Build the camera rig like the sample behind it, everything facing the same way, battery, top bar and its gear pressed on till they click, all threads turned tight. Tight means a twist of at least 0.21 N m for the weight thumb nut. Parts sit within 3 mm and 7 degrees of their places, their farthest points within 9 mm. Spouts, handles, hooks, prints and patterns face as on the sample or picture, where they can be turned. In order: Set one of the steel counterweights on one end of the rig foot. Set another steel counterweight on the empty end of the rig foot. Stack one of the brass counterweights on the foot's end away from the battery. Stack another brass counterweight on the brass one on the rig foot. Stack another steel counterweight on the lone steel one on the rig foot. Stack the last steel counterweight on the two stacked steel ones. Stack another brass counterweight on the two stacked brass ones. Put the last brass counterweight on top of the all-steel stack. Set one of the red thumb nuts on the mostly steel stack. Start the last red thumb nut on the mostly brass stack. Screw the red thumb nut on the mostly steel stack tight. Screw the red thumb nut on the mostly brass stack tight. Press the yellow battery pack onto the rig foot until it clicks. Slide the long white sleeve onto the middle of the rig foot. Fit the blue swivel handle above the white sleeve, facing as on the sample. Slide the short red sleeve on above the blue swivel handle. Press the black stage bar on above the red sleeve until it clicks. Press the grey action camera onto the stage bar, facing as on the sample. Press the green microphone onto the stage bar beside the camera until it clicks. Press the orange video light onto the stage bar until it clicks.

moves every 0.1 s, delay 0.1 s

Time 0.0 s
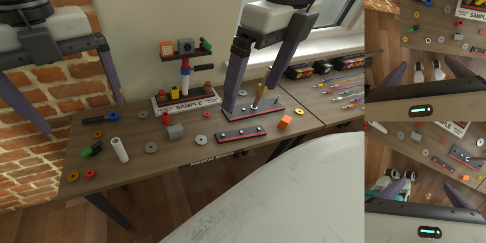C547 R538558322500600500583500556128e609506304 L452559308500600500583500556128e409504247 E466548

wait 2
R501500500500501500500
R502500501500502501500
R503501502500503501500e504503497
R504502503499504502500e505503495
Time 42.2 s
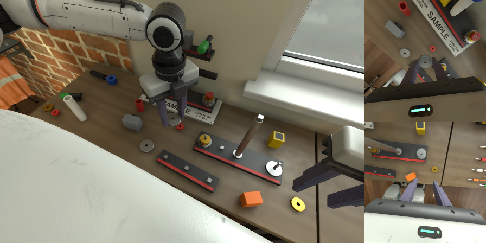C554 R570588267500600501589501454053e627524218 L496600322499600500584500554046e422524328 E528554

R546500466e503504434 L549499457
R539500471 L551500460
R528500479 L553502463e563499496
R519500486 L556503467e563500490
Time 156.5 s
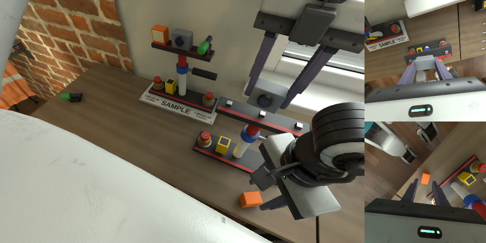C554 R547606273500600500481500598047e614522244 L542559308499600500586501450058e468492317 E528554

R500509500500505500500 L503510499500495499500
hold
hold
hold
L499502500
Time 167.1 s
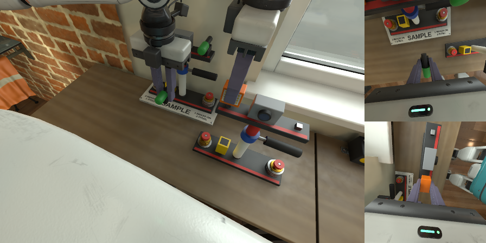C554 R528564315500600500458500409029e584513267 L488588336500600500591500458025e414519324 E528554

R500503500
R500506500
R500507500
R501507500
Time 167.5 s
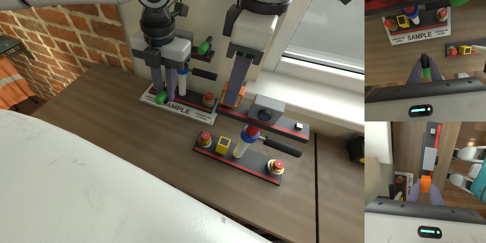C554 R528566315500600500458500409029e584514267 L488588336500600500591500458025e414519324 E528554

R501508500
R501511500
R501514501
R501518501
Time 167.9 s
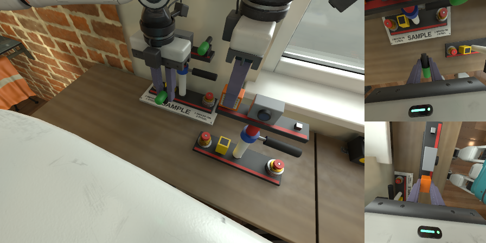C554 R528567315499600500458500409029e585515267 L488588336500600500591500458025e414519325 E528554

R501521501
R501519501
R501517501
R501511501
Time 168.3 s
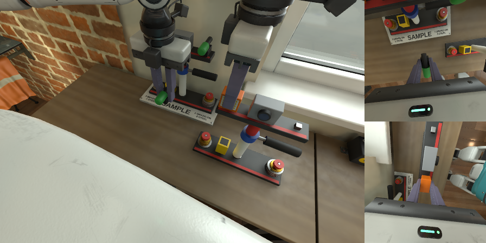C554 R528569315500600500458500409029e584516268 L488588337500600500591500458025e414519325 E528554

R501504501
R501502501
hold
hold
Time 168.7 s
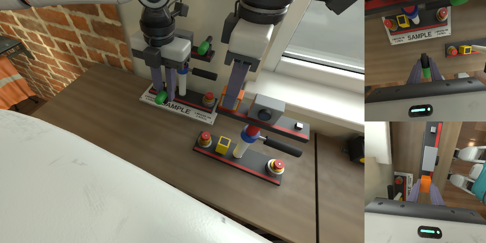C554 R528568315500600500458500409029e584515267 L488588336500600500591500458025e414519324 E528554

hold
R500500500500500500500
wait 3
R500500500500500500513
hold
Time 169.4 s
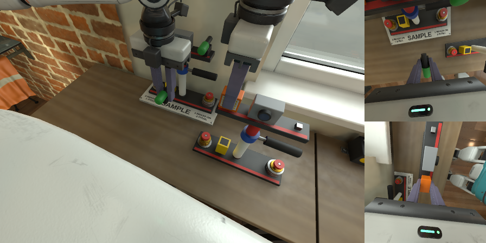C554 R528568315500600500458500409029e584515267 L488588336500600500591500458025e414519324 E528554

hold
hold
hold
R500493500
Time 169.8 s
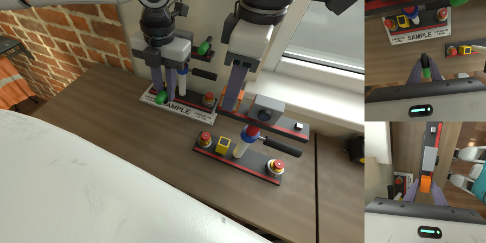C554 R528568315500600500458500409042e584515267 L488588336500600500591500458025e414519324 E528554

R501485501499501500500
R501479500e496485497 L500494500
R501477499500500500540e497479494 L501488500
R508482493500500500540e507484491 L506482497
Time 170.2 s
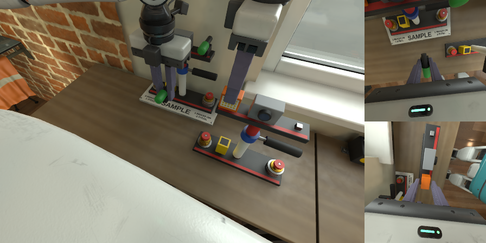C554 R528561315500600500458500409042e583511266 L488586336500600500591500458025e414519324 E528554

R518490486500500500540e520493487 L512479492
R531495476500500500540e533492477 L522473488
R541496467500500500540e542490467 L531466484
R547496461500500500525e546495461 L539462480
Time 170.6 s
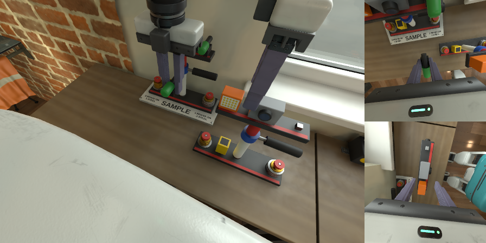C554 R538557307500600500458500409076e591506260 L496576332500600500591500458025e419514325 E528554

R550496458e545502458 L544462478
R550496457e542506454 L548466478
R550497457e538508451 L550469477
R549499456e533505445 L552473475
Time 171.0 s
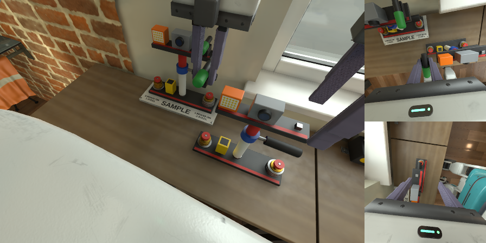C554 R560555289500600501458501409090e611506241 L515560323500600500591500458025e438504326 E528554

R548502456e527504441 L553479474
R543505461e521509447 L554487472
R536506468e515513457 L555495472
R527506477 L554505472
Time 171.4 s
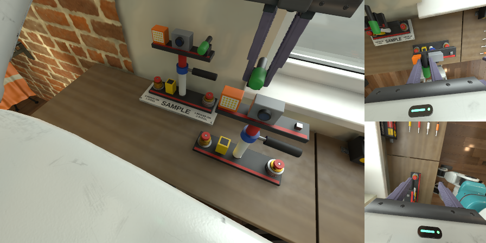C554 R577556273499600501458501409090e624509217 L536552313499600500591501458025e463497321 E528554

R519505484 L551516473
R510503491 L541524479
R504501497 L529530486
L516528492e514510496
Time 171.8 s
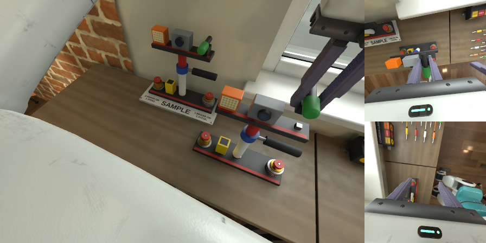C554 R586558265500600500458500409090e627513206 L559559301499600500591501458025e484499313 E528554

L507522497
L502512499
L500505500500500500500
hold
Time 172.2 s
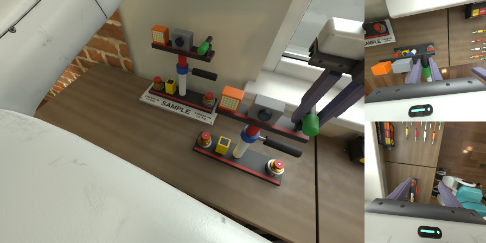C554 R586558265500600500458500409090e627513206 L562567299500600500591500458025e488503312 E528554

hold
hold
L499500499
L499501499
L499502500
